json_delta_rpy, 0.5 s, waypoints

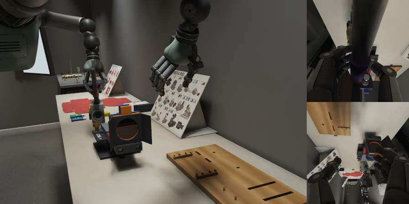R 456 -353 278, 0 47 -88, -100 0 0, 80, tips 0 -50 145, 23 48 147, 0 48 147, -23 48 146. L 409 227 194, -11 -31 -94, 94 -33 0, 19, tips 0 19 144, 23 -17 147, 0 -17 147, -23 -18 146. Base. Camera -4 -1038 406, 48 85 -21, 86 -50 -5

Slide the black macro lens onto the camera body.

{"right": {"position": {"x": -0.6, "y": -0.7, "z": 0.1}, "rotation": {"roll": -0.1, "pitch": 0.0, "yaw": -0.1}, "grip": 0.64, "thumb": {"thumb_x": 0.0, "thumb_y": 0.2, "thumb_z": -0.1}, "index": {"index_x": 0.0, "index_y": -0.8, "index_z": 0.1}, "middle": {"middle_x": 0.0, "middle_y": 0.3, "middle_z": -0.1}, "ring": {"ring_x": 0.0, "ring_y": -0.7, "ring_z": 0.3}}, "left": {"position": {"x": 1.6, "y": -26.7, "z": 60.3}, "rotation": {"roll": -0.2, "pitch": 0.1, "yaw": -1.0}, "grip": 0.03, "thumb": {"thumb_x": 0.0, "thumb_y": -39.0, "thumb_z": -24.0}, "index": {"index_x": 0.0, "index_y": 23.8, "index_z": -10.7}, "middle": {"middle_x": 0.0, "middle_y": 24.8, "middle_z": -10.8}, "ring": {"ring_x": 0.0, "ring_y": 23.0, "ring_z": -10.0}}, "base": {"forward": 0.4, "left": 0.0, "turn_left": 0.0}}
